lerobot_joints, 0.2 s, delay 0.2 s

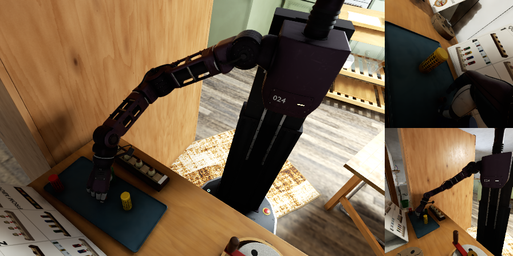R joints 5 59 -12 72 79 -41 -44, 448 -471 29, 6 -16 -99, 93 37 -1, 18, tips 13 18 105, 13 60 105, 5 37 62, -8 33 56, -18 33 50. Torso joints 759. Base. Camera 742 -116 739, -70 -19 -69, -34 94 8
{"j1.pos": 4.7, "j2.pos": 58.8, "j3.pos": -12.0, "j4.pos": 72.2, "j5.pos": 78.8, "j6.pos": -40.6, "j7.pos": -44.4, "grip.pos": 22, "thumb_x.pos": 12.6, "thumb_y.pos": 18.0, "thumb_z.pos": 104.7, "index_x.pos": 12.5, "index_y.pos": 59.8, "index_z.pos": 105.5, "middle_x.pos": 5.1, "middle_y.pos": 36.6, "middle_z.pos": 61.8, "ring_x.pos": -8.3, "ring_y.pos": 33.5, "ring_z.pos": 55.7, "little_x.pos": -18.4, "little_y.pos": 33.2, "little_z.pos": 49.6, "t1.pos": 759.0, "forward.pos": 0.0, "left.pos": 0.0, "turn_left.pos": 0.0}

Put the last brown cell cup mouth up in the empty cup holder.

{"j1.pos": 5.0, "j2.pos": 58.0, "j3.pos": -12.2, "j4.pos": 71.1, "j5.pos": 78.9, "j6.pos": -40.2, "j7.pos": -45.5, "grip.pos": 8, "thumb_x.pos": 12.6, "thumb_y.pos": 25.7, "thumb_z.pos": 104.7, "index_x.pos": 13.1, "index_y.pos": 50.1, "index_z.pos": 105.6, "middle_x.pos": 4.8, "middle_y.pos": 36.8, "middle_z.pos": 61.7, "ring_x.pos": -8.4, "ring_y.pos": 34.1, "ring_z.pos": 54.9, "little_x.pos": -18.2, "little_y.pos": 33.2, "little_z.pos": 49.6, "t1.pos": 759.0, "forward.pos": 0.0, "left.pos": 0.0, "turn_left.pos": 0.0}
